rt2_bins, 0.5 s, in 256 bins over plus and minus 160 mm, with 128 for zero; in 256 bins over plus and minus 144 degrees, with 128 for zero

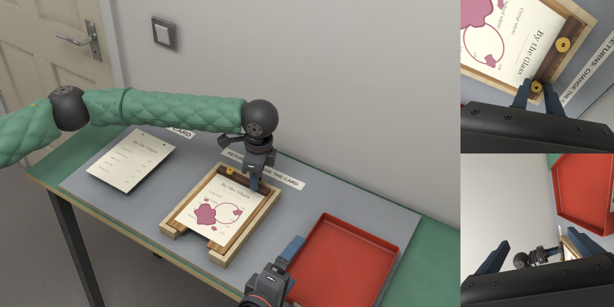R 770 -305 181, 93 34 -16, -15 -5 -99, 110. L 915 -16 78, 0 0 -100, 82 58 0, 27. Base. Camera 331 -679 1026, 43 57 -69, 80 -60 0

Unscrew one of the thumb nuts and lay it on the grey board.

0 128 128 128 128 128 128 0 128 128 128 128 128 75 192 128 128 128
